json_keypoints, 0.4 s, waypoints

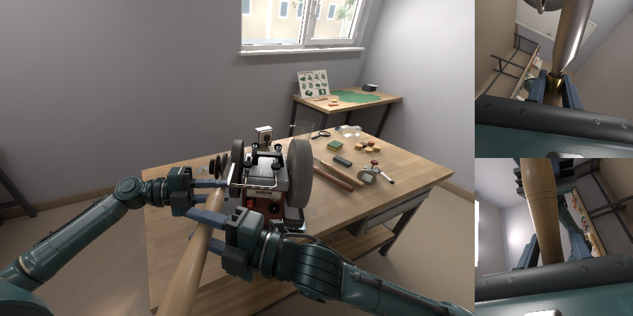R 322 165 339, 14 99 -4, -13 -2 -99, 46. L 446 157 320, 33 -94 -2, 18 5 98, 26. Base. Head 16 32. Camera 115 25 638, 81 24 -54, 28 -96 0
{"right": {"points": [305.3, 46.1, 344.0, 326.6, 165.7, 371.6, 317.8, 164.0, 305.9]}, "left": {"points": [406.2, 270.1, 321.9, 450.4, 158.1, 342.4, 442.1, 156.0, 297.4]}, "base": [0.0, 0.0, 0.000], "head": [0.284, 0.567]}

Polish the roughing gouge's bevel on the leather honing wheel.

{"right": {"points": [305.3, 46.2, 343.5, 323.9, 165.2, 351.3, 320.4, 164.6, 325.2]}, "left": {"points": [406.3, 270.5, 322.7, 448.1, 157.8, 330.6, 444.4, 156.9, 311.0]}}
